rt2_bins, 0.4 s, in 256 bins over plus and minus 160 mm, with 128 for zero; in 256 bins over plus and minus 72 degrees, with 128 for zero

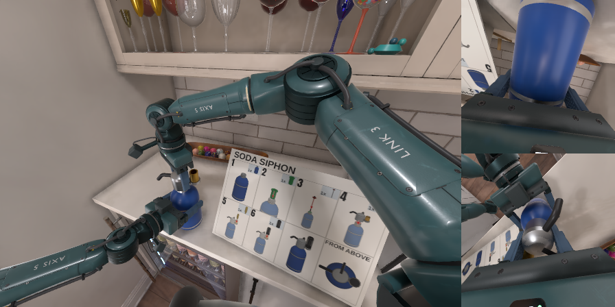R 482 46 197, 0 0 -100, 89 46 0, 51. L 490 38 106, 69 -70 -21, 71 70 1, 90. Base. Camera 115 -21 528, 81 -19 -56, -23 -97 0

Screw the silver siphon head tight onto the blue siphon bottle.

0 127 128 128 127 128 48 162 128 128 128 128 128 128 81 128 128 128
